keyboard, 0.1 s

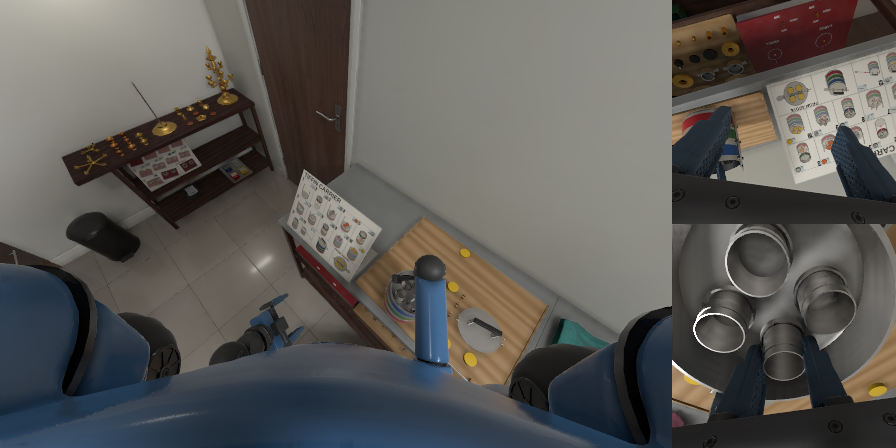R 303 788 235, 24 97 2, -9 0 100, 36. L -134 700 142, 36 74 57, -47 -38 80, 94. Base. Camera 940, 0 84 55, 100 0 0

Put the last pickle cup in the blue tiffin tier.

R> f1 x9
